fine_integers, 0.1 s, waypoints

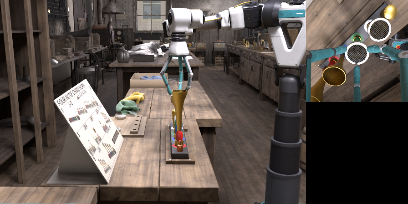R 523 -259 213, 0 0 -100, -85 53 0, 50, tips 0 -32 200, 27 15 200, -27 16 199. Base. Camera 1578 600 471, -71 -67 -22, -69 73 -1
52256,-25875,21275,-15192,27436,24,5011,0,-3176,19952,2705,1520,19987,-2736,1576,19950,0,0,0

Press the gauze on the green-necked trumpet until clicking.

52275,-25884,21325,-15196,27449,33,2289,0,-2155,19807,1563,939,19733,-1677,1003,19747,-90,-33,-3
